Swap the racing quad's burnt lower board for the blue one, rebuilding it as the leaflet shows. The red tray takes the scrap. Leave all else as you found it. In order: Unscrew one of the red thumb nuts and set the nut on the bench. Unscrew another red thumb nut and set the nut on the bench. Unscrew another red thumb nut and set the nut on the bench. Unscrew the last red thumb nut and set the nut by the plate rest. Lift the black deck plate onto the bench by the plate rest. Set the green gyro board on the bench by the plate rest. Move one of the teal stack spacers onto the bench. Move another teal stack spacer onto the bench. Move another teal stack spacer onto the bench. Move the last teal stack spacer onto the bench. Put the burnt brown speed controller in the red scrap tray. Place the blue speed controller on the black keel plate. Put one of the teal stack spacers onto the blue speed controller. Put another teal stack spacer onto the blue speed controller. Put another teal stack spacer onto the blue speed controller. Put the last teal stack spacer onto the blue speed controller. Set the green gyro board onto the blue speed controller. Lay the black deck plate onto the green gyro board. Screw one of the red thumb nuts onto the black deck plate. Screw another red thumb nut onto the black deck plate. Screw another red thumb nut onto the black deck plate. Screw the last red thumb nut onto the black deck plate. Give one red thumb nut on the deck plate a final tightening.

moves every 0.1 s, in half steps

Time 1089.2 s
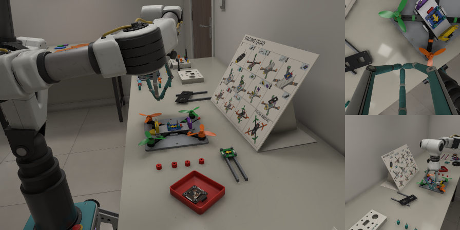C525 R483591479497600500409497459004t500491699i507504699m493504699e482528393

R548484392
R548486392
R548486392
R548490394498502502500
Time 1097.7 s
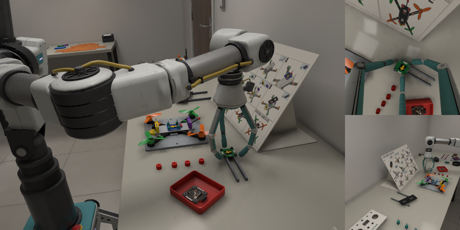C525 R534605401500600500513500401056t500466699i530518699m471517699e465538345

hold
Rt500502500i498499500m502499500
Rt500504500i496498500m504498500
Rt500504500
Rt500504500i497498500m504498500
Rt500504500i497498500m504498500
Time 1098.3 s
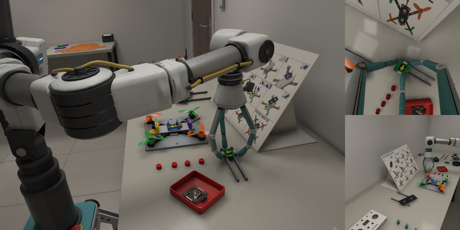C525 R534605401500600500513500401047t500470699i526516699m474515699e465538345

Rt500504500i497498500m504498500
Rt500504500i501500500m499500500
Rt500504500i501501500
Rt500502500i494497499m506497499
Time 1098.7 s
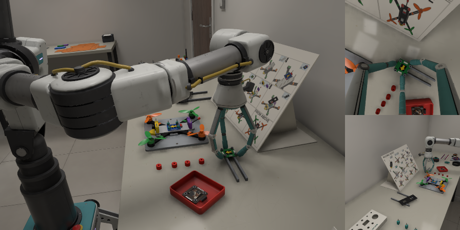C525 R534605401500600500513500401044t500475699i527515699m474514700e465538345

Rt500506498i488494497m512493497
Rt500507498i487493497m514492497
Rm513494497
hold
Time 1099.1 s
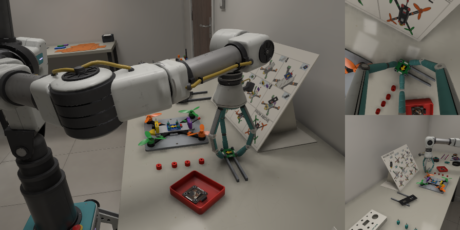C525 R534605401500600500513500401039t500477699i525513699m477512699e465538345

Ri488495497
hold
Rm513495496
hold
R498486502
R498466502
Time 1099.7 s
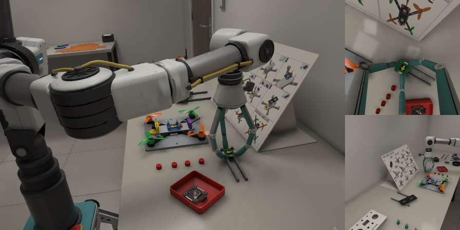C525 R534604401500600500513500401039t500477699i525513699m477512699e465538345

R490442508
R477424522
R458426544
R436444566
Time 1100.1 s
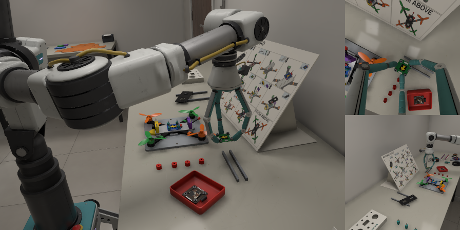C525 R530593405500600500513500401039t500477699i525513699m477512699e465534345

R421466581i487495497m513496497
R413480588
R411484591e509492514
R411486591
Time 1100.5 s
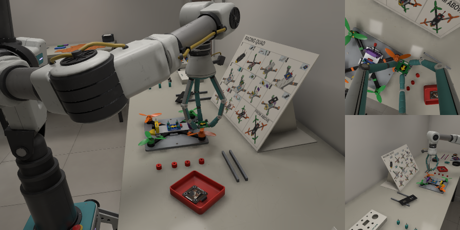C525 R516590420500600500513500401039t500478699i525513699m477512699e467532347

R411486591
R411486591
R416494586
R421510581
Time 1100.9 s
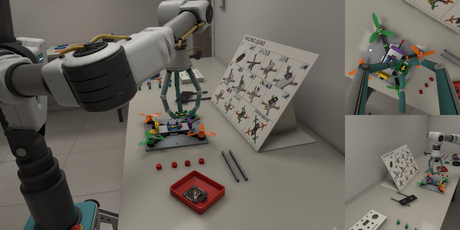C525 R502588435500600499513499401039t500478699i525513699m477512699e470530353

R439528562
R463544539
R482542517
hold
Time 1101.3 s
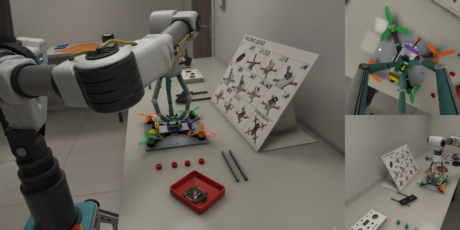C525 R495595441500600499513500401039t500478699i525513699m477512699e473533357

hold
R498500502t500505499i486496497
hold
hold
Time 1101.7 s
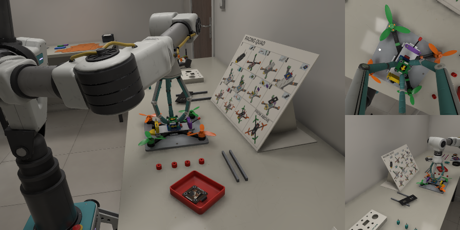C525 R495596441500600500513500401039t500478699i525514699m477512699e472534357

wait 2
R499500504
R499504504500500498500
R499506504
R497508503
R498508502
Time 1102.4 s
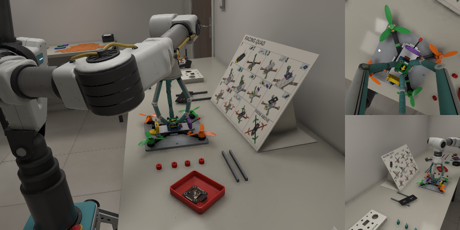C525 R496597442500600500513500401039t500478699i525514699m477512699e472535357

R498510502
R498510502t500504499m514496496
R498510502
R498510502
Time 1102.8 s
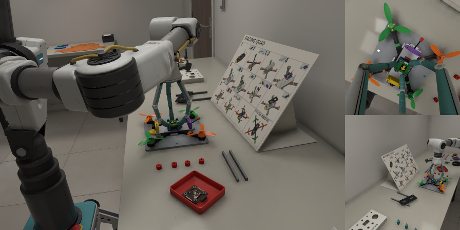C525 R495599442500600500513500401039t500478699i525514699m477513699e473536357

R498508502
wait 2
Rt500503500i490497498m511497498
R498502502t500501500i497499500m504499500
Rt500499500i501500500m499500500
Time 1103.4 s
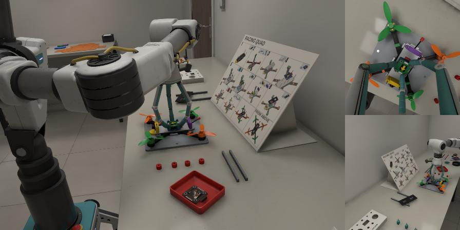C525 R495600442500600500513500401040t500477699i526514699m476513700e472536357

Rt500499500i501501500m499501500
Rt500498500i501501500m499501500
Rt500497500i502502500m498502500
Rt500493500i504503500m496503500
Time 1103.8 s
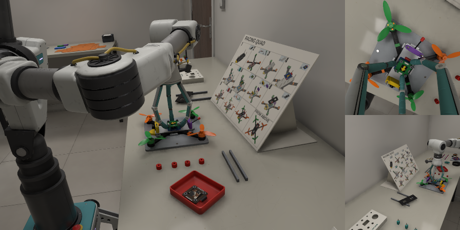C525 R495600442500600500513500401046t500474699i528515699m474514700e472536357

Rt500493500
Rt500495500i501501500
Rt500497500i499500500
R500496502
R500484502
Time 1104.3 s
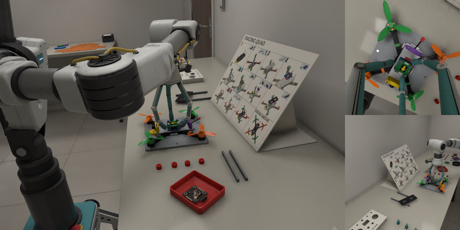C525 R495600442500600500513500401054t500467699i530517699m471516700e472536357

R498468502
R498458502e497478497
R498456502
R498468502
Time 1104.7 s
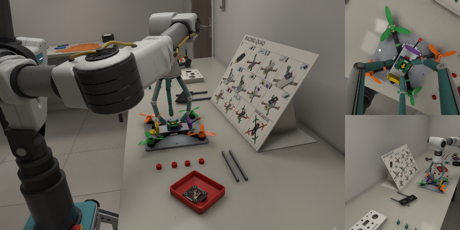C525 R496595442501600500513500401054t500467699i529517699m471516700e472533357

hold
hold
hold
R499478516500496500500
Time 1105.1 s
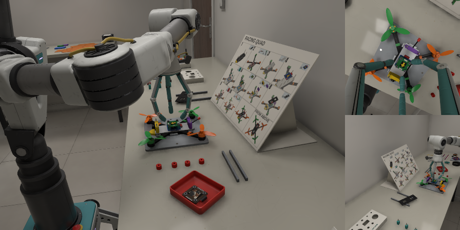C525 R496593442500600500513500401054t500467699i529517699m471516700e472532357

R501462535500490500500
R505462569498476500500
R508478596498462500500
R509494617498454500500
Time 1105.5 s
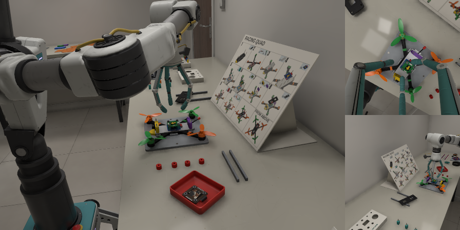C525 R496588451500600500524500403054t500467699i529517699m471516700e476529366

R512502623498450498500
R510504625498450498500
R510506625498448498500
R512506625498448498500
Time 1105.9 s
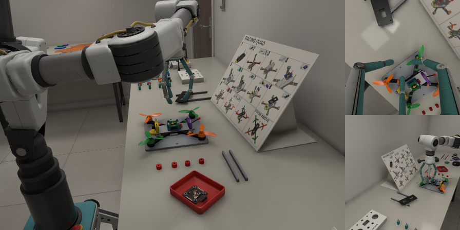C525 R499589472501600498552498415054t500467699i529517699m471516700e482529387

R512508625498448498500
R512506625498450498500
R510506625499450496500
R510506625499450496500
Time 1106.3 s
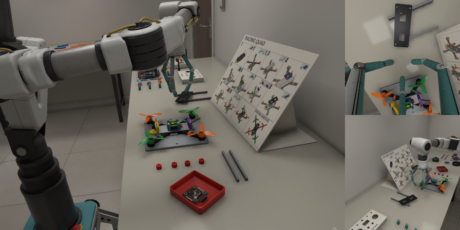C525 R501590493502600498575497434054t500467699i529517699m471516700e482529408

R510508623499448496500
R509514619501450496500
R509524608501454496500
R507536579501464496500
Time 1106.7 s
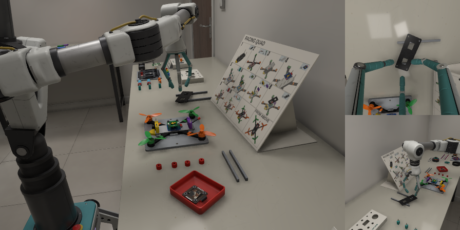C525 R503593513504600498591496459054t500467699i529517699m471516700e478529429

R503544550500474498500
R501534523
hold
R498504502
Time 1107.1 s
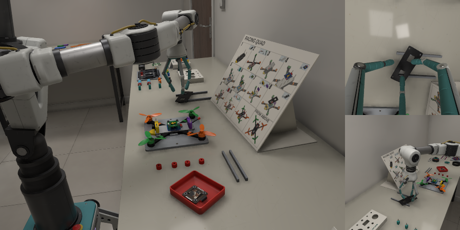C525 R504599520505600498595495470054t500467699i529517699m471516700e477532435

hold
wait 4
R498498500
hold
hold
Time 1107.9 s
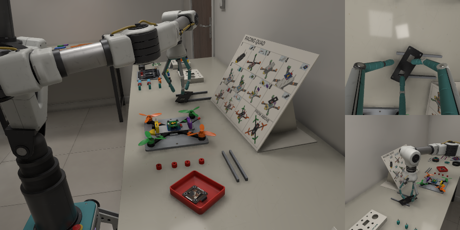C525 R504599519505600499595495469054t500467699i529517699m471516700e477532434

R496510499
R494522499498498498500
R494530499
R496526499
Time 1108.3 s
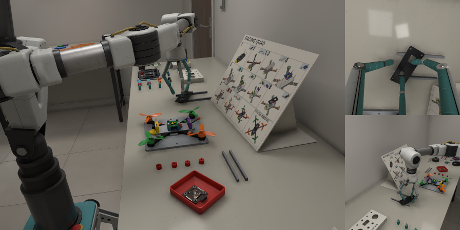C525 R504602519506600498595494470054t500467699i529517699m471516700e477534434

R498516502
hold
hold
hold
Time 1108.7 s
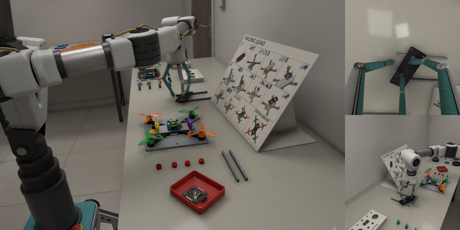C525 R504604519506600498595494470054t500467699i529517699m471516700e477535434

hold
Rt500504501i496498500m505498500
hold
Rt500504500i496498500m505498500
Rt500506500i496498500m504497500
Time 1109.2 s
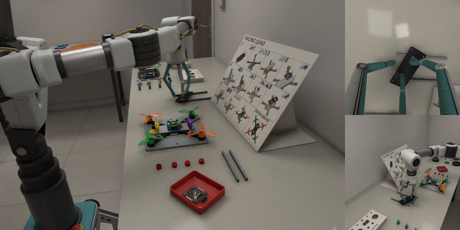C525 R504604519506600498595494470044t500471700i525515699m476514700e477535434

Ri496498500m504497500
Rt500505500i496498500m504497500
Rt500505500i496497500m504498500
Rt500505500i496497500m505498500
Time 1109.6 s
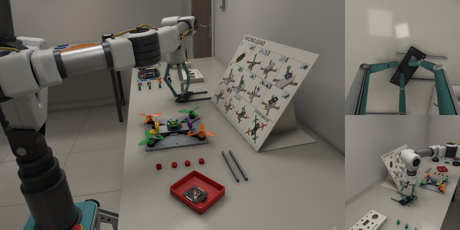C525 R504604519506600498595494470032t500479700i521512700m480511700e477535434

Rt500505500i496498500m500501500
Rt500505500i499500500m499501500
Rt500505500
R498500500t500505500
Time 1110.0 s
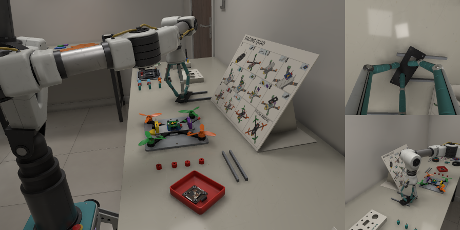C525 R504604519506600498595494470028t500485700i520512700m480512700e477535434

Rt500505500
Rt500503499i496498499m504498499
Rt500506497i490494497m510494497
hold
Rt500505498i489494497m511494497
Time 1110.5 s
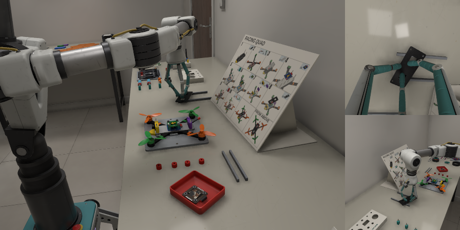C525 R504604519506600498595494470024t500490698i520510699m480510699e477535434

Rt500505498i488494496m512494496
Rt500506498i486493496m514494496
Rt500507498i485493495m515493495
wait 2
R498492502
R498482502
R498464502500502500500
R497450497500508500500
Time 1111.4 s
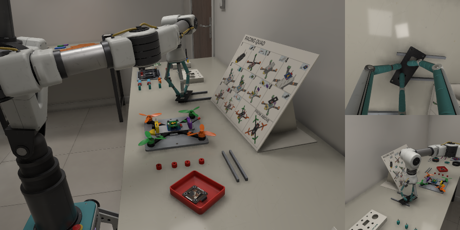C525 R504602519506600498595494470023t500490698i520510699m480510699e477534434

R494442480500518500500
R493442456500530500500
R490454426500540500500
R486470403500546500500
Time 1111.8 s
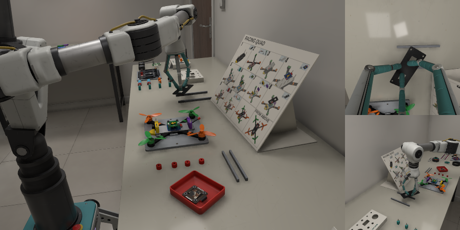C525 R503593513506600498590494456023t500490698i520510699m480510699e479529428

R485482390500548500500
R486486386500548502500
R486488384500548502500
R484490386500550502500
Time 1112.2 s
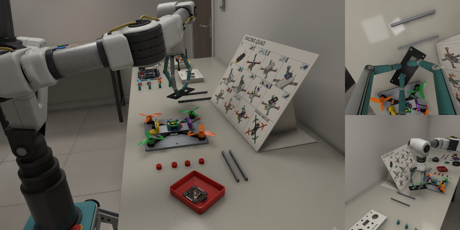C525 R501590494505600497574494433023t500490698i520510699m480510699e482528409

R484490386500550502500
R484490386500550502500
R486490386500548500500e491496394
R486490386500548500500
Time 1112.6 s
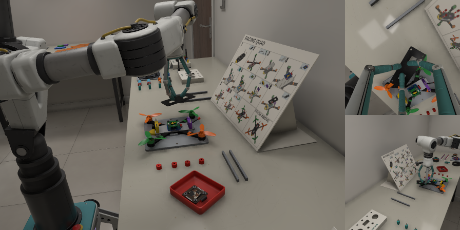C525 R499589474503600496551495414023t500490698i520510699m480510699e482528390

R485490388498548500500
R483490390498548502500
R485496399498546502500
R487504411500540502500
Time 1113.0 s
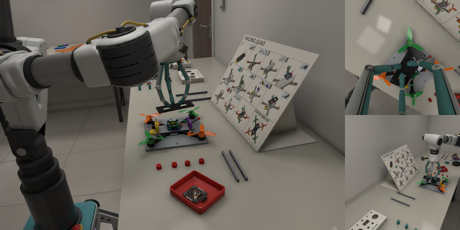C525 R497588455502600495525495403023t500490698i520510699m480510699e478528372

R490518434500530502500
R492526459500518502500
R496522481
R497510495498502500500
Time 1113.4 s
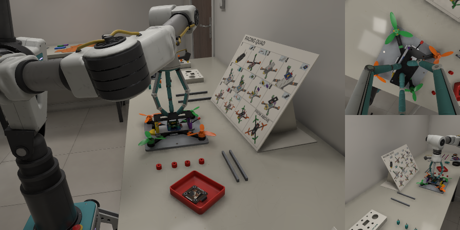C525 R495592445501600495511495401023t500490698i520510699m480510699e475530363

R498502502
hold
hold
hold
hold
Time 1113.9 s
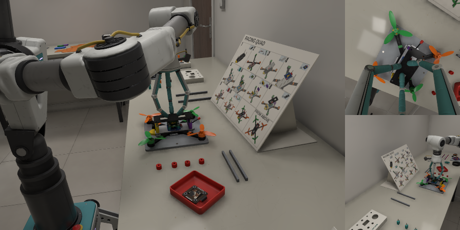C525 R495592445501600495511495401023t500490698i520510699m480510699e475530363

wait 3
R499498504
R497500503
R497504503
R497508503
R497510503
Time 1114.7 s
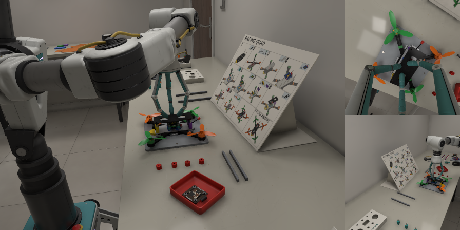C525 R495593445501600495511495401023t500490698i520510699m480510699e475531364

R498510502
R498508502
R498498502
hold
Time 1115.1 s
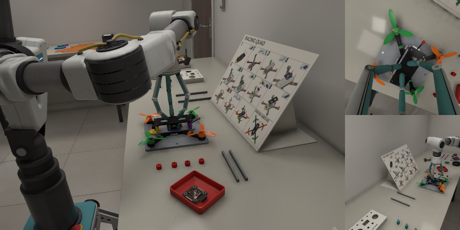C525 R495595445501600495511495401023t500490698i520510699m480510699e475532363

hold
hold
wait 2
R498490502502500500500
R498484502
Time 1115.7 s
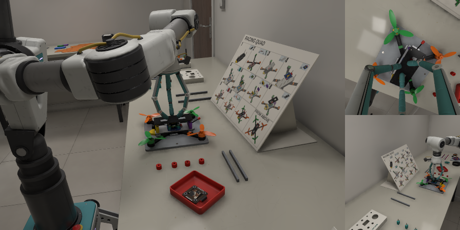C525 R495594445501600495511495401023t500490698i520510699m480510699e475531363

hold
hold
hold
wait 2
R498500502498500500500
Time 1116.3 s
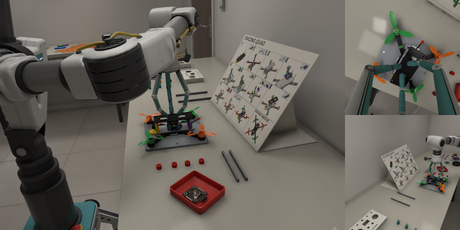C525 R495592445501600496511496401023t500490698i520510699m480510699e475531363

R498504502
R498508502
R498510502
R498510502
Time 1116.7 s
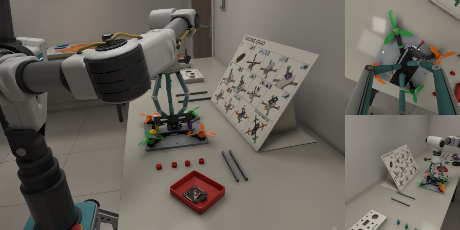C525 R495594445501600495511495401023t500490698i520510699m480510699e475531363

R498508502
R498508502
R498508502
R498508502
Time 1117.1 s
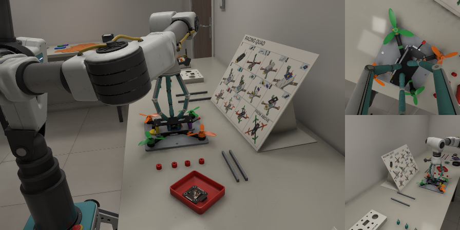C525 R495596445501600495511495401023t500490698i520510699m480510699e475532363

R498506502
hold
R498498502
hold
hold
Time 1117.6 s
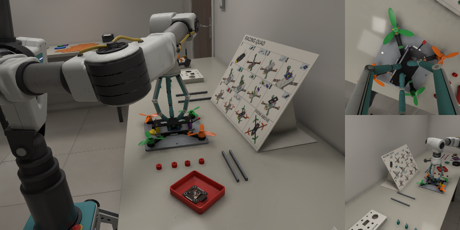C525 R495596445501600495511495401023t500490698i520510699m480510699e475533363

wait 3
Rt500505498i487494496m514494496
Rt500495500i494499498m506498498
Rt500483502i504504500m496504500
Rt500478502i508507500m492506500
Ri509507500m491507500
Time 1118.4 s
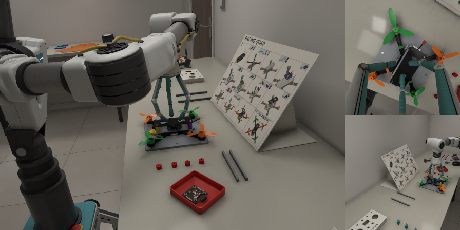C525 R495596445501600495511495401045t500471700i525514699m475514699e475533363

Ri505503500m495503500
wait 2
R500490502
R500476502
R497464503
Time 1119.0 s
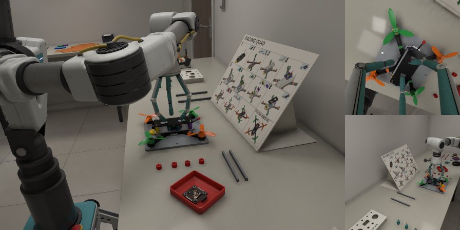C525 R495595445501600495511495401052t500468700i528516699m472516699e475532363

R497456503
R498462502
R498474502
R498488502
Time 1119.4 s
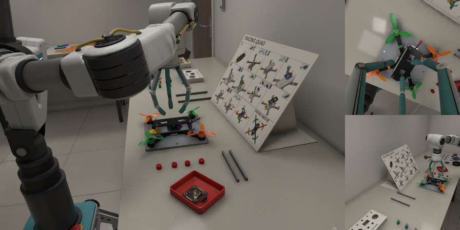C525 R495589445501600495511495401052t500468700i528516699m472516699e475529364

hold
hold
R506494481500508500500t500503500i499499500m501499500
R515490458500518500500t500508500i494497500m506497500
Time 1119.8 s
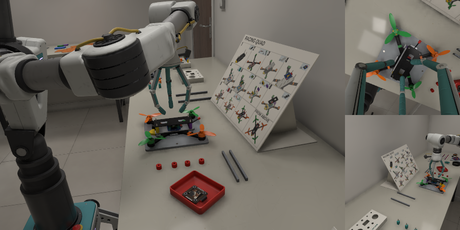C525 R496588444500600495509495401050t500470700i528516699m472516699e475529363

R526492430502532500500t500512500i490495500m510494500
R532500411502544498500t500510500i490495500m510495500
R537506397502552498500i497498500m504498500
R540508392502556498500t500502500i497498500m503498500
